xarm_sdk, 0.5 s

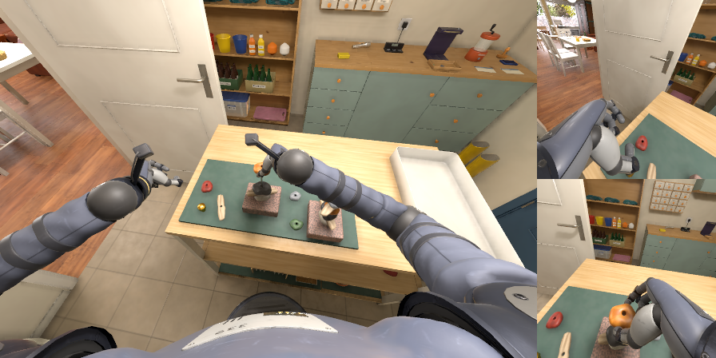R 514 -23 226, 21 46 -86, 91 -41 1, 27, tips 15 16 124, 14 72 125, 6 45 63, -10 42 56, -22 42 51. L 500 242 234, 45 -45 -77, -71 -71 0, 24, tips 16 -20 106, 17 -74 108, 6 -43 74, -10 -40 66, -21 -39 60. Base. Head -5 53. Camera 124 -5 684, 60 -5 -80, -9 -100 0
right.set_servo_cartesian([513.8, -22.8, 225.8, 179.5, -30.2, 66.1])
right.set_gripper_position(238)
right.move_thumb(14.8, 16.4, 124.2)
right.move_index(14.3, 71.9, 125.2)
right.move_middle(6.2, 44.6, 62.6)
right.move_ring(-10.5, 42.5, 56.0)
right.move_little(-21.9, 41.9, 51.2)
left.set_servo_cartesian([499.6, 242.4, 234.1, 179.7, -39.9, -44.7])
left.set_gripper_position(210)
left.move_thumb(16.4, -20.0, 106.2)
left.move_index(16.6, -74.0, 107.8)
left.move_middle(6.2, -43.5, 74.0)
left.move_ring(-9.9, -39.9, 65.9)
left.move_little(-21.1, -38.8, 59.7)
base.move(0.0, 0.0, 0.0)
head.move(-5.1, 53.2)

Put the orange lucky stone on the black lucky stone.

right.set_servo_cartesian([512.2, -18.8, 220.5, 180.0, -30.1, 67.2])
right.set_gripper_position(103)
right.move_thumb(15.9, 32.9, 121.3)
right.move_index(17.0, 56.1, 121.7)
right.move_middle(6.2, 44.6, 62.5)
right.move_ring(-10.7, 42.7, 55.7)
right.move_little(-21.2, 41.1, 52.0)
left.set_servo_cartesian([499.4, 241.3, 234.4, 179.8, -39.8, -44.8])
left.set_gripper_position(212)
left.move_thumb(16.0, -19.5, 106.9)
left.move_middle(6.2, -43.5, 74.1)
left.move_ring(-9.9, -39.9, 65.8)
left.move_little(-20.8, -38.7, 59.8)
head.move(-5.0, 53.2)
